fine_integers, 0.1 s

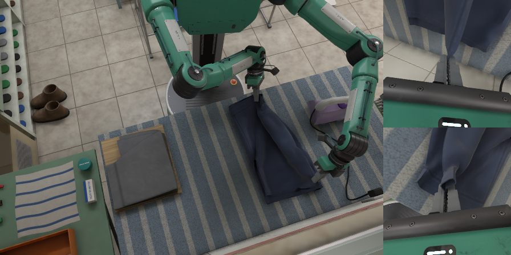R 374 182 886, 56 14 -82, 76 -48 44, 4. L 772 340 951, 36 -31 -88, -11 92 -37, 3. Base. Camera 973 -145 2037, -38 2 -93, 6 100 -1
37386,18241,88565,24100,14824,8528,388,77227,33959,95108,-2453,27444,-5033,291,0,0,0

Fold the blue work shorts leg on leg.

37221,18653,88002,22913,16296,7979,552,77156,34973,93425,-2406,27301,-5629,541,2,1,-2
